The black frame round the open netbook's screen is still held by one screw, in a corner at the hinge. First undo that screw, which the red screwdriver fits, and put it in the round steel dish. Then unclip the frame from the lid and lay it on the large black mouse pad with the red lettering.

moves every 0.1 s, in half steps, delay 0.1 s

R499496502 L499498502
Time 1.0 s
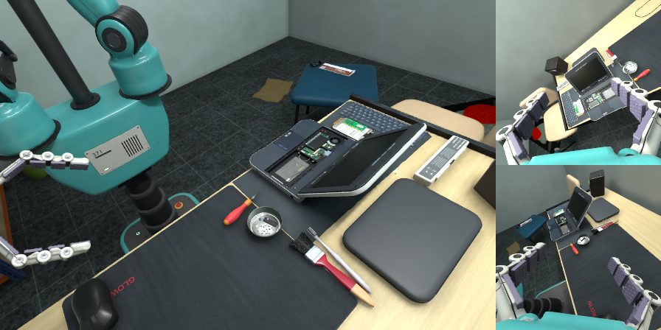C545 R427572309575553539517542411116e349474355 L500525408556564448418538458116e358477451

R499500502 L499502502
R499512502e501516498 L499512502e502514501
R499528502e501532498 L498526504e502530501
R499544502e501546498 L498542504e502546501
R499556502e503554493 L498556504e502550501
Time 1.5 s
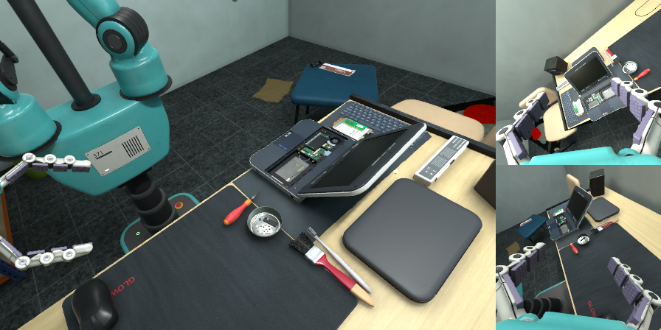C545 R427574309575553539517542411116e349476355 L500527408556564448418538458116e358479451

R498558504e503556493 L499560502e502552501
R497558501e503558493 L499560502e502552501
R497554501e502556496 L499554502e502554501
R497552501e501556498 L496552503e502554501
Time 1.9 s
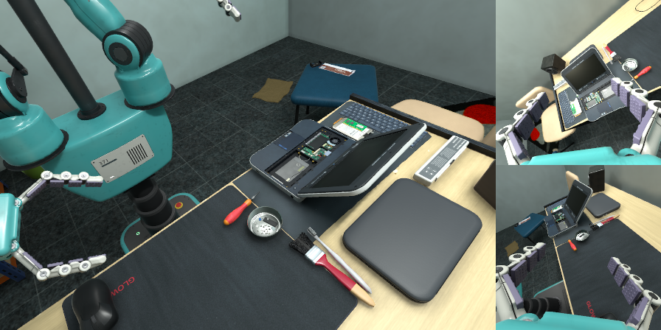C545 R427584309575553539517542411116e349485354 L501537408556564448418538458116e359488451

R499550502e500554500 L496550503e502554501
R499548502e500554500 L498548504e502552501
R499548502e500554500 L499548502e502552501
R499550502e500554500 L499550502e502552501
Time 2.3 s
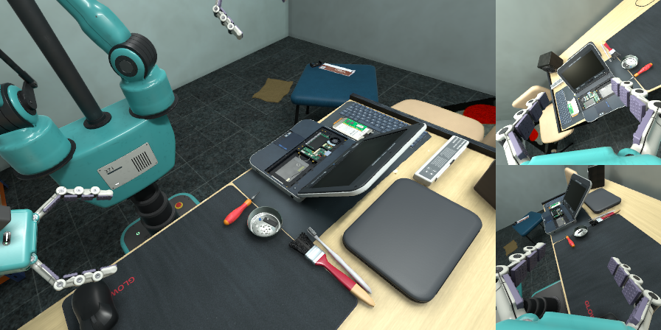C545 R427593309575553539517542411116e349494354 L500546408556564448418538458116e358497451

R499550502e500554500 L499550502e502552501
R499548502e500552500 L499548502e502552501
R499538502e497550507 L499540502e502552501
R499524502e496538509 L499526502e500542500
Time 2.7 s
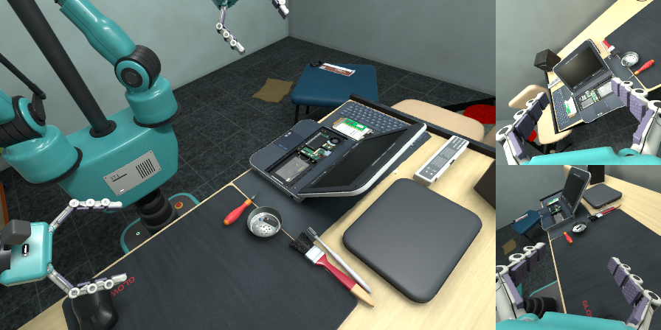C545 R427602309575553539517542411116e349503354 L500555408556564448418538458116e358505451

hold
hold
hold
hold
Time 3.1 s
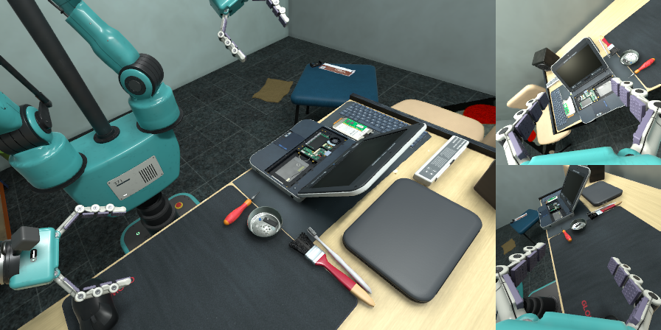C545 R427605309575553539517542411116e348508355 L500558408556564448418538458116e358511451

R506502507493492492496 L497508496501504503500
R513506515483482483486 L493522490502510505490
R527514528467464467500 L489548475502522510500
R540520538452450451477 L486570463502532514481
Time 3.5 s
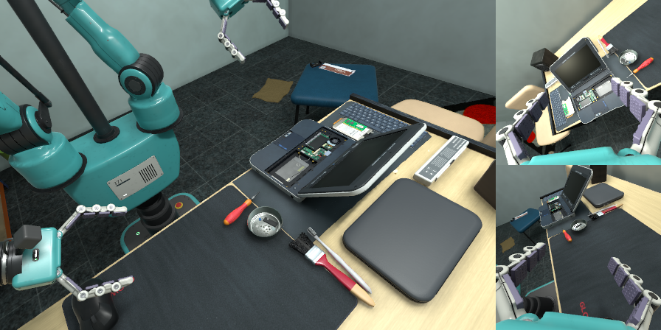C545 R428605310575552540522538410113e349508354 L500559407554565447416537460116e359510451

R551524548441440437500 L484590453502542519500
R553526551436438428487 L481600447503548521492
R554528554434438423500 L479604446503550521500
R554528554434442419488 L477604445503550521492
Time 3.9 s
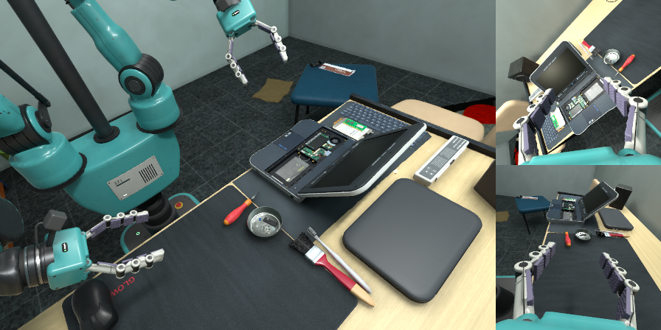C545 R435609316576542550555498417080e355513347 L498573399536570439407530479088e372505450

R554528554433446416500 L477604445501552522500
R554526554433450411488 L477606445499552522492
R554526554434454410500 L479606446497552521500
R555526552436458406489 L479606446495550520492
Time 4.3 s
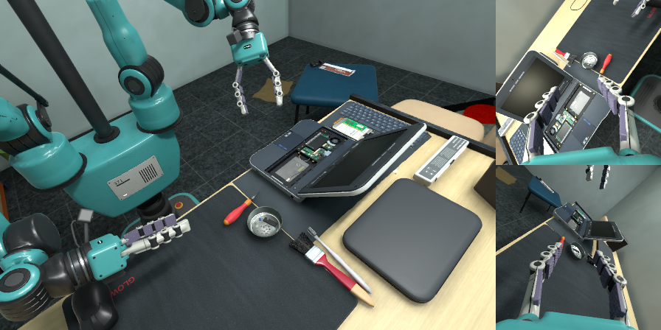C545 R445614325575527561563442448057e365523338 L494591390508573433402519508071e396500448

R552528550438464405500 L479604446493550521500
R549526547443470409496 L477604445493552521492
R539520540455478426500 L477604445491552520500
R526512530468484445500 L479604446488550521493
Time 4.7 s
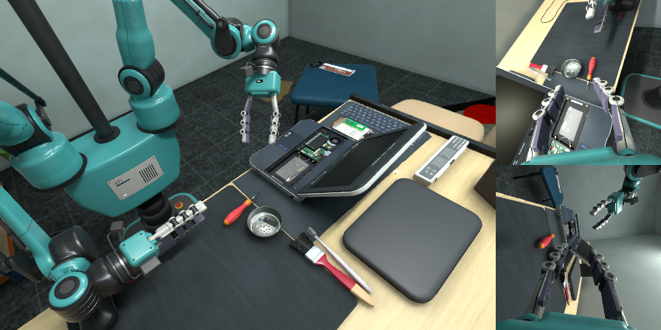C545 R454619333570512570528405488042e376535332 L491609380480570431407509535054e426503442

R512506517482492467500 L480600449488548521500
L481592451489544519500
L485572462491534514497
L489550473493524510500
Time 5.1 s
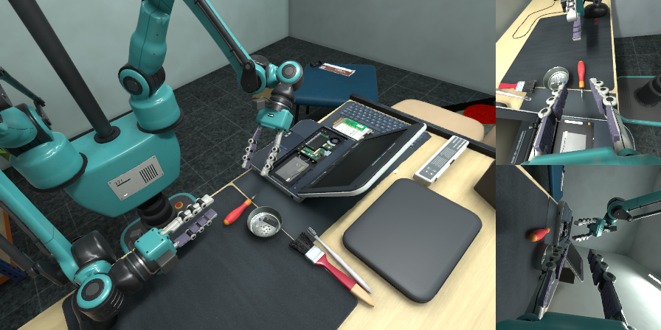C545 R458621337568505573504400503042e381540331 L488627372454562436420502559047e452517432

R497496501 L492526485
hold
hold
hold
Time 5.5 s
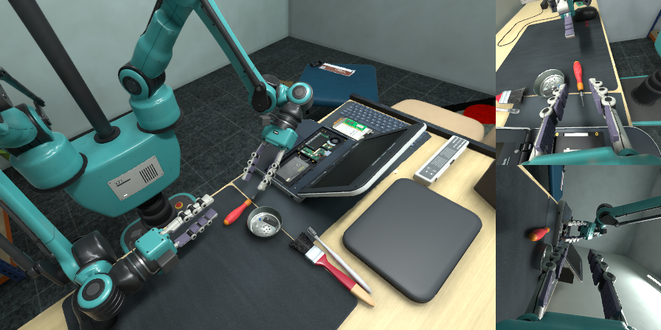C545 R458621337568505573504400504042e381540331 L487633368445557439426500567044e460524428

hold
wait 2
R496496500 L497494501
R496494500
L497494501
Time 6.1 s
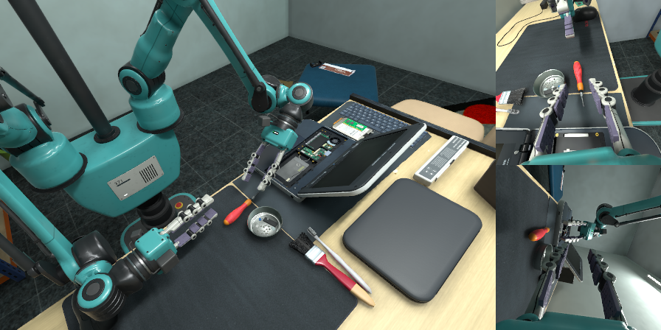C545 R458621337568505573504400504042e381540331 L486633368445557440426500567044e460524427

hold
hold
L494506495500500500497
L487518490
L479536479
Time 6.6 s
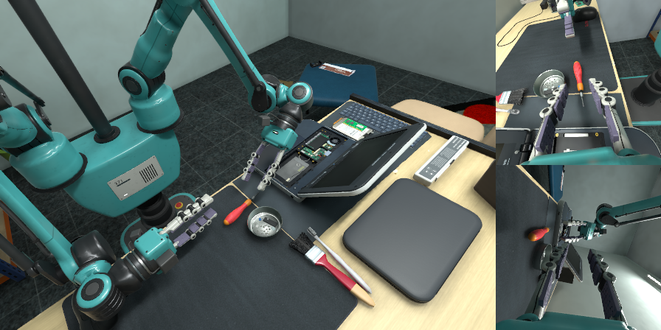C545 R458621337568505573504400504042e381540331 L486633368445557440426500567044e460524427

L474548475500500500491
L473550472
L476544476
L482530483
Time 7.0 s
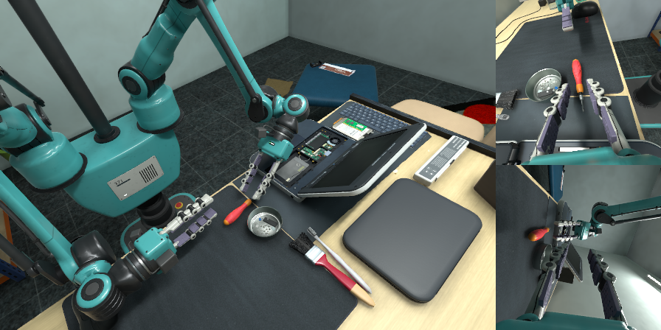C545 R458621337568505573504400504042e381540331 L483641364445557439426500567034e463529424

L489518490
hold
hold
hold
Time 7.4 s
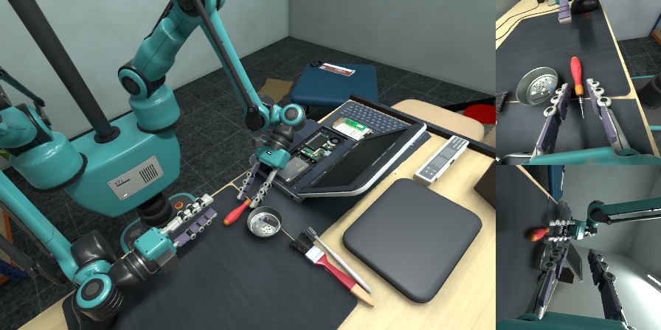C545 R458621337568505573504400504042e381540331 L481645362445557439426500567034e465532421

L497498501500500500466
hold
L497496501
L497496501
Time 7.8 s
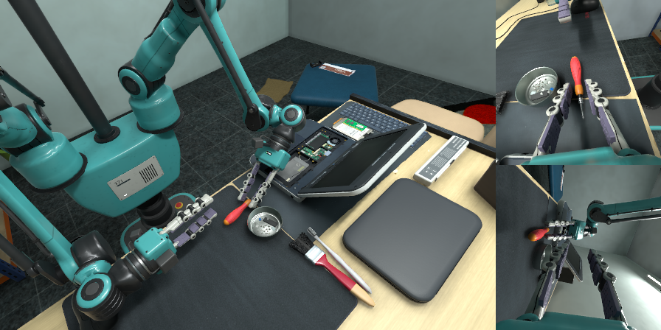C545 R458621337568505573504400504042e381540331 L481645362445557440426500567019e465532421

hold
hold
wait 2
L497484501
L497466501
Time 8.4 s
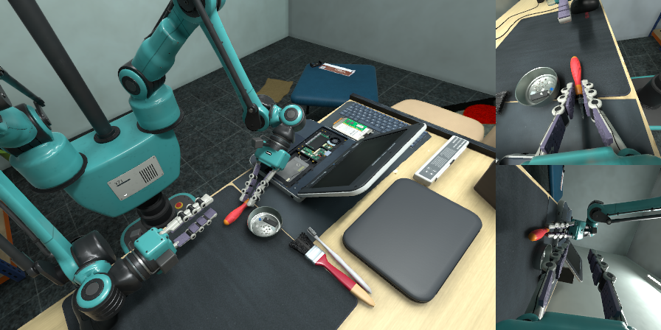C545 R458621337568505573504400504042e381540331 L481645362445557440426500567014e465532421

L497434501
L497406501
R497496501498500499500 L497388501
L497384501498500499500
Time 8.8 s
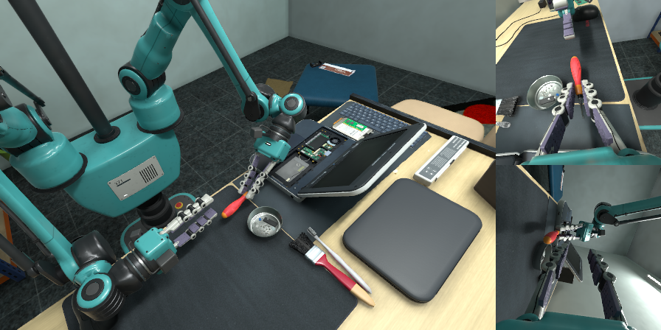C545 R458621337568505573504400504042e381540331 L481635362445558440426499568014e460526423

L497404501
L497430501
R498498499 L497458501
hold
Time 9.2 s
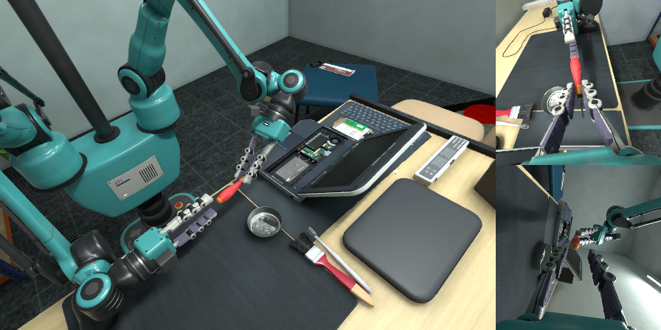C545 R458621337568506573504400504042e381540332 L481620362445558440426500568014e449516428

hold
hold
hold
R503496508500500500497
R512496517
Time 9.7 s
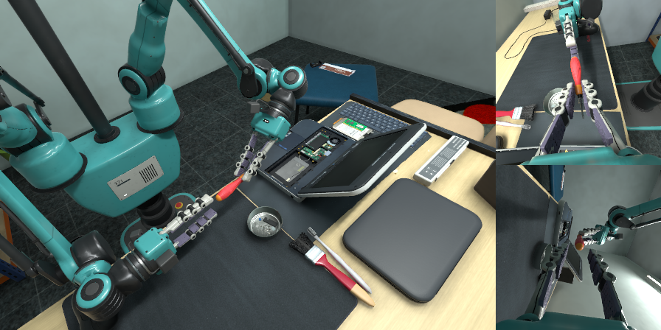C545 R458621337568506573504400504042e381540331 L481619362445557439426500567014e448515428

R525496532500500500493
R533498542501500498494
R540498547
R539498545
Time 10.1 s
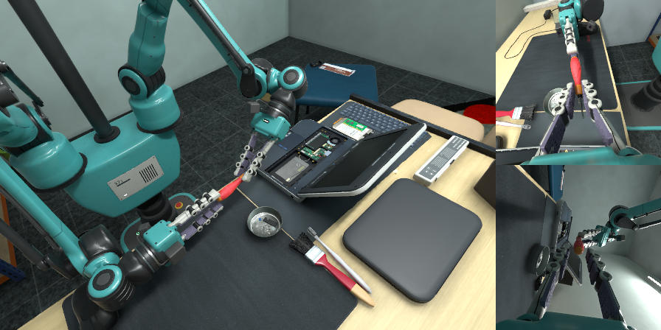C545 R462621342568505573503400504033e383540334 L481619362445557439426500567014e448515428

R530498536
R519498526
R509498513
hold
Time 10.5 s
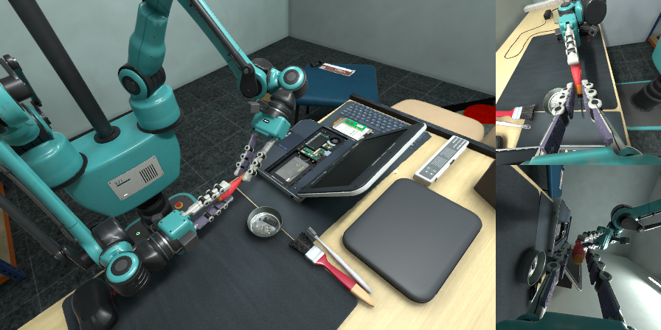C545 R468621348568505573503400504033e387540337 L481619362445557439426500567014e448515428

hold
R497496501500500500467
hold
hold
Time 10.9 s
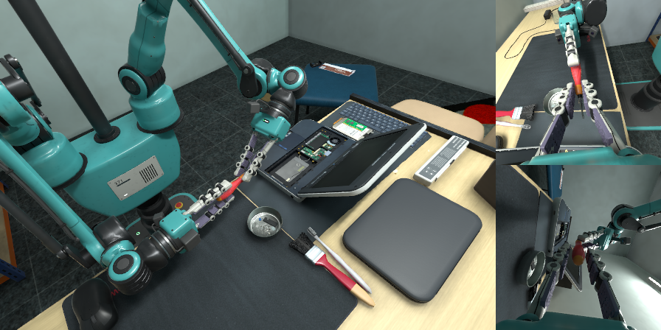C545 R468621348568505573503400504032e387540337 L481619362445557439426500567014e448515428

hold
hold
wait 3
L498498499500500500520
hold
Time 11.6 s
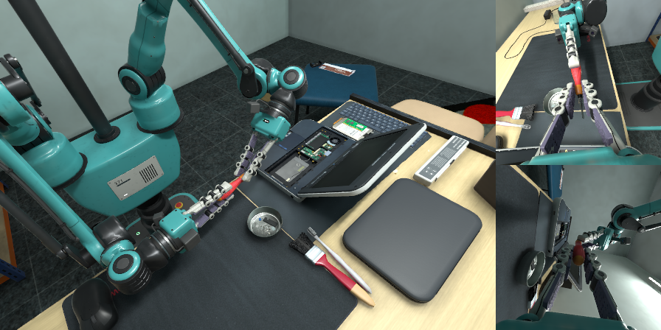C545 R468621348568505573503400504020e387540337 L481619362445557439426500567014e448515428

hold
L497496501
hold
hold
L500492504
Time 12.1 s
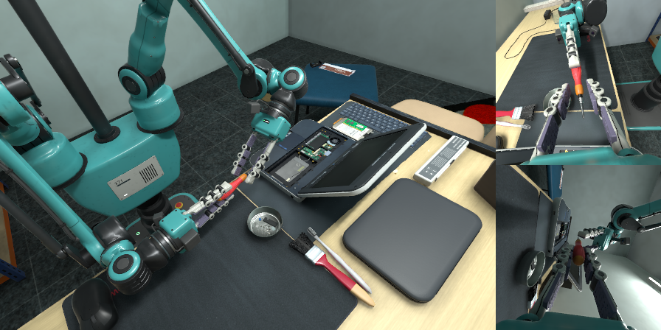C545 R468621348568505573503400504020e387540337 L481619362445557439426500567034e448515428

L505486509
L516474518
L530464530
L550464539500496500494
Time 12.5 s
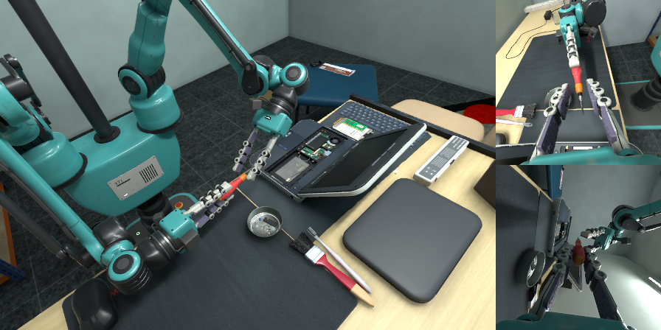C545 R468621348568505573503400504020e387540337 L483616364445557440426500568034e448514429

L571474546500492500500
R499496502499502502500 L590496549500486500487
R498494504496504503500 L606522547500482500500
R499492506490508502500 L613542546501480498493
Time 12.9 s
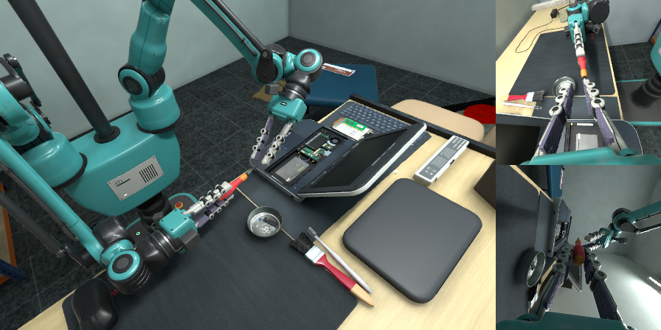C545 R468621348568506573504400504020e387540337 L495614371448557437423500564021e450515433

R500486509485512504500 L618554544501478498500
R500480513477518507500 L618558544501476498495
R501474521469524510500 L619558542500476500500
R504472524464528512500 L611560541500478500494
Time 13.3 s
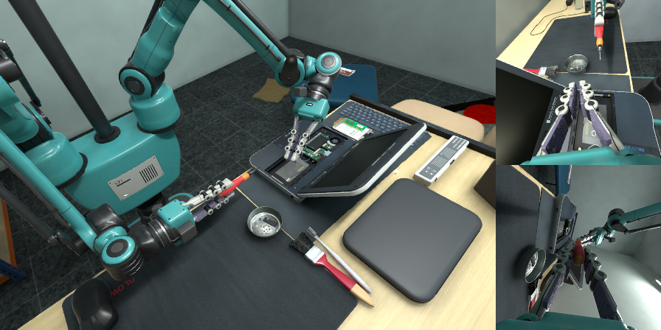C545 R469619350573515567508401513020e385534341 L515623378456557431416500554007e462524436

R506472529461530513500 L598560537500480500500
R509472528461530513500 L577558529501484498500
R510474531460530515500 L555552519501488498500
R513474533460528515500 L533544511
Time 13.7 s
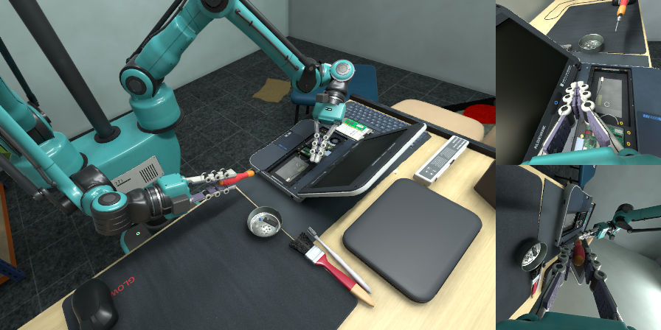C545 R471615354581534549519407532020e377519355 L532633384463557426410500544000e473536439

R517474534459528516500 L514532504
R521476536459528516500 L504520502
R522476537459526516500 L497510501
R526478539459526516500 L497504501
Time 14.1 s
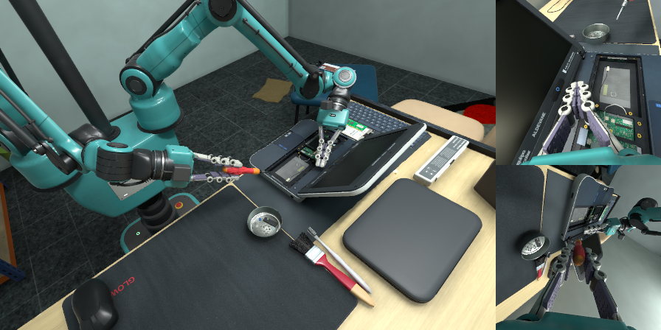C545 R474612360582551526535420548020e367508371 L535639385465557426409500542000e476541440

R531480539458524518500
R537482539460524519500
R541484541459524521500
R543486540459524521500
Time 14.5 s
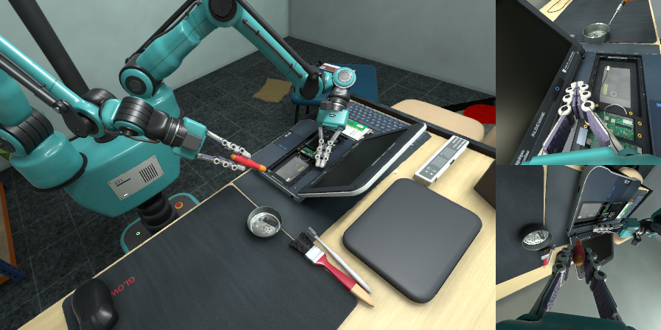C545 R480610366577564501551438559020e359503382 L535639385465557425409500542000e477542440

R544488538459524521500
R547490537460524523500
R549494536462524524500
R550496534462524524500
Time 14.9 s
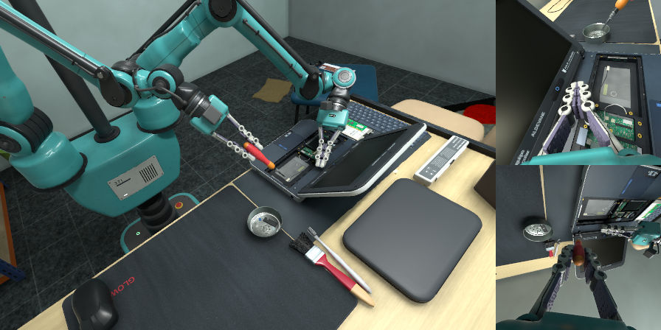C545 R487609373566571476567460563020e362504388 L535639385465557425409500542000e477542440

R552500531465522523500
R554504527470520521500
R555510524476518518500
R552514516484516510500
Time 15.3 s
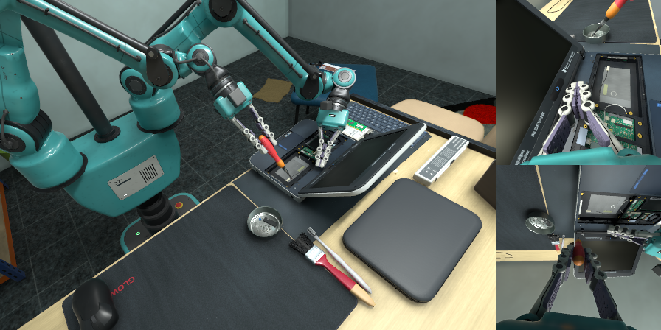C545 R497610378551573455578482559020e375510394 L535639385465557425409500542000e477542440

R546518510491512505500
R536516503498508499500
R526512501501504498500
R515506500
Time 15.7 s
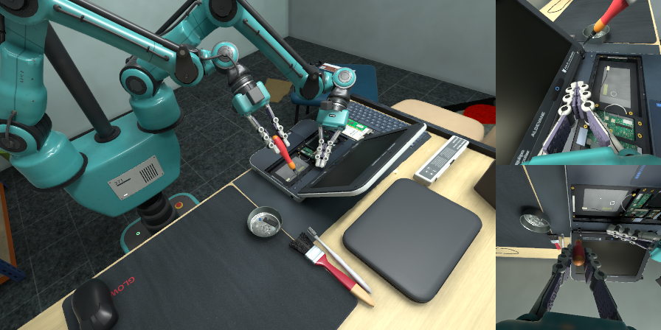C545 R505613379545572448583487554020e385517398 L535639385465557425409500542000e477542440

hold
hold
hold
R505508494
R512518488501502498500
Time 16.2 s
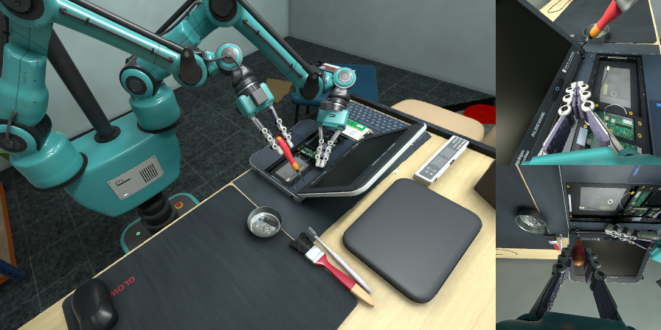C545 R506614379546572448583486554020e387518398 L535639385465557425409500542000e477542440

R511518490508512493500
R507510494514522484500
R502500496518530480500
R503498495522532477500
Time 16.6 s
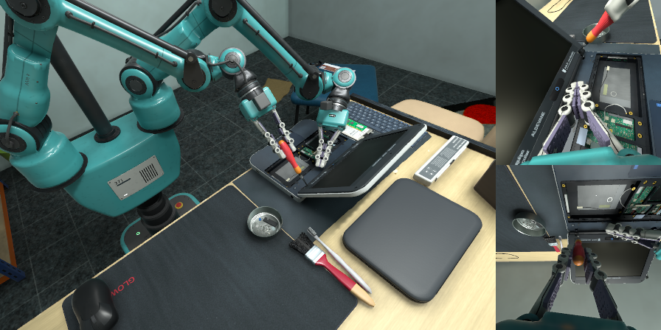C545 R508617378545572448585482549020e390520398 L535639385465557425409500542000e477542440

R500498491523534475500
R495500491523534475500
R494502493521534474500
R495506496521534474500
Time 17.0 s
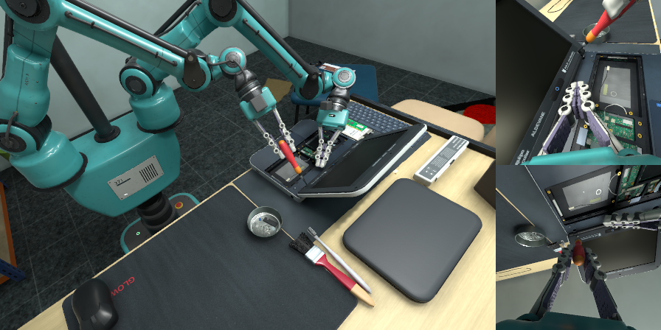C545 R508616378545573448589465530020e390520397 L535639385465557425409500542000e477542440

R498506499521536474500
R500504500522536477500
R502500501522534477500
R504498500524534478500
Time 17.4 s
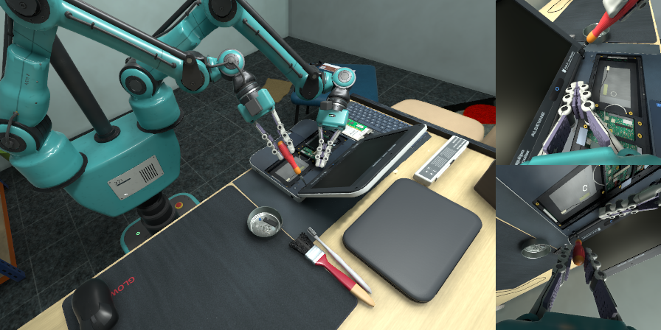C545 R507617378546572448587452510020e390520398 L535639385465557425409500542000e477542440

R504498497523534475500
R501496494523534475500
R499498493523532473500
R497498492523534475500
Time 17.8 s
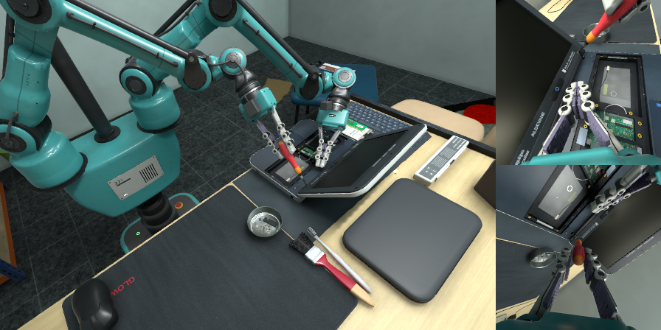C545 R508617378545572447578440484020e390520398 L535639385465557425409500542000e477542440

R496500494521534474500
R495502497521534474500
R496502498521534474500
R498502499520534476500
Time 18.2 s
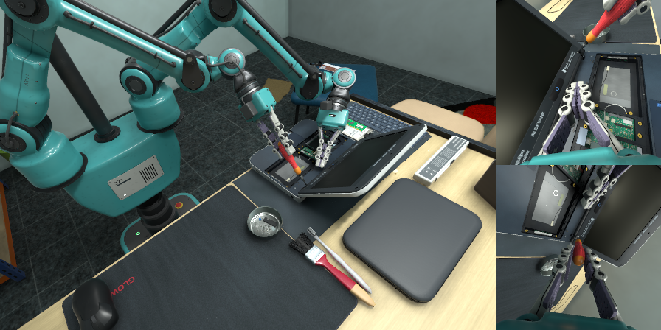C545 R507617378545573448566434465020e389519397 L535639385465557425409500542000e477542440

R501500498522536477500
R501500498522536477500
R501500498523534475500
R499500497522532477500
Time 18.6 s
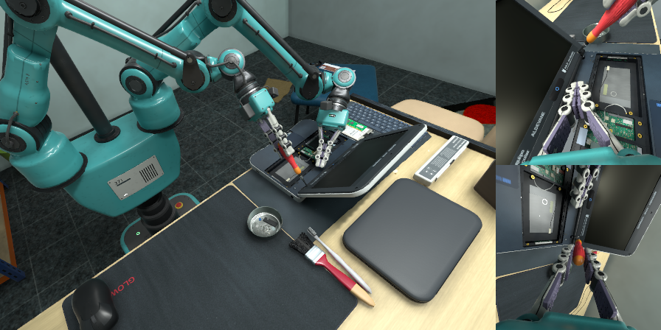C545 R507617378545572448545431444020e390520398 L535639385465557425409500542000e477542440

R500500496515524483500
hold
hold
hold
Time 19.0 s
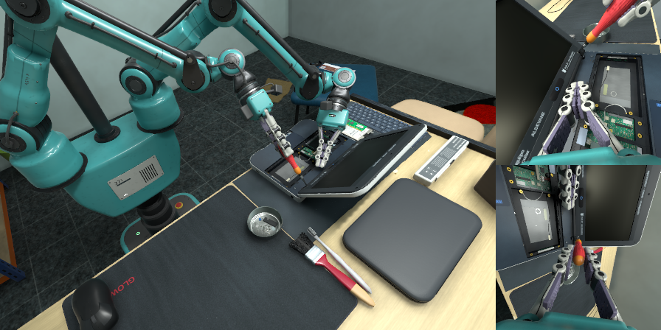C545 R507617378545572448529433432020e390520398 L535639385465557425409500542000e477542440

hold
R501502494500500500500
R503504493496494503500
R504506491481468522500
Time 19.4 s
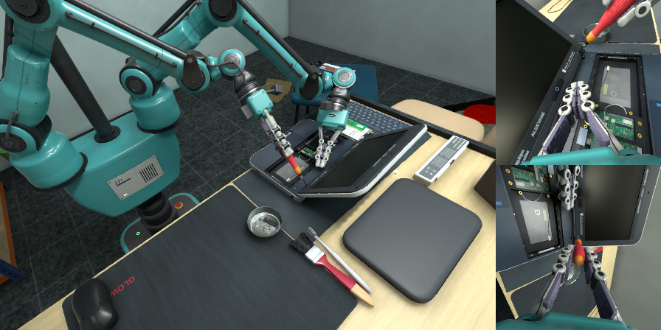C545 R507617378545572448528433431020e390520398 L535639385465557425409500542000e477542440

R506508492462438544500
R506506492445416561500
R506506492439404569500
R508506493438400572500
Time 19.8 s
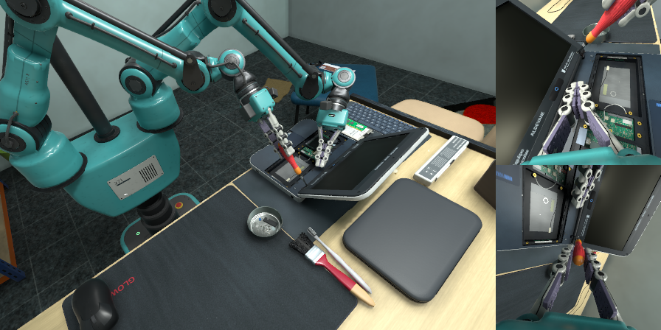C545 R507617378546572448557431455020e390520398 L535639385465557425409500542000e477542440

R506506492438398572500
R508506493436398572500
R505508494436400572500
R507508494436400572500
